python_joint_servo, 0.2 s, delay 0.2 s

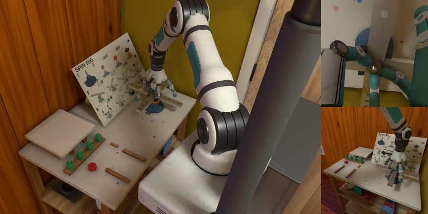R joints 36 57 81 0 42 0, 565 -362 84, 0 0 -100, 81 -59 0, 24, tips 0 -21 133, 95 -31 143, 11 16 132, -11 16 132, -93 -30 143. Torso joints 781. Base. Camera -114 534 952, 44 -62 -65, -78 -62 7
arm.servo_j([0.624, 0.992, 1.405, 0.006, 0.741, 0.005])
arm.gripper.move(0.024)
arm.move_thumb(0.000, -0.021, 0.133)
arm.move_index(0.095, -0.031, 0.143)
arm.move_middle(0.011, 0.016, 0.132)
arm.move_ring(-0.011, 0.016, 0.132)
arm.move_little(-0.093, -0.030, 0.143)
torso.move(0.781)
base.move(0.000, 0.000, 0.000)

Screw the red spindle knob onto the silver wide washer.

arm.gripper.move(0.040)
arm.move_thumb(0.000, -0.028, 0.133)
arm.move_index(0.106, -0.035, 0.134)
arm.move_middle(0.017, 0.023, 0.132)
arm.move_ring(-0.016, 0.022, 0.132)
arm.move_little(-0.105, -0.034, 0.135)
